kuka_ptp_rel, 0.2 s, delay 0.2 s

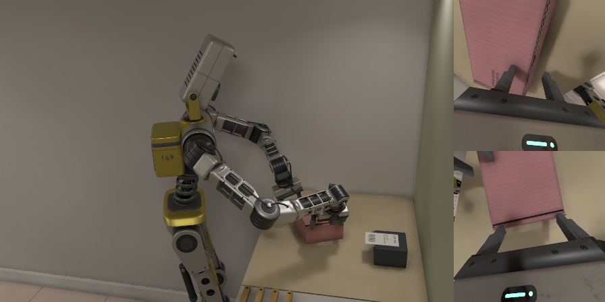R joints 49 38 -52 72 88 -79 -74, 505 -191 884, -4 51 -86, 100 7 0, 105. L joints 66 6 -92 93 49 -87 3, 413 -46 883, 29 2 -96, -95 -8 -30, 55. Torso joints 474. Base. Camera 46 -1762 1897, 6 92 -39, 99 -9 -6

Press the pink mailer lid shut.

R: PTP_REL {A1 0.01, A2 -0.02, A3 0.00, A4 -0.07, A5 0.01, A6 -0.01, A7 -0.04}
L: PTP_REL {A1 -0.06, A2 0.00, A3 0.01, A4 -0.10, A5 0.00, A6 0.14, A7 -0.06}
L: GRIP(55.1)
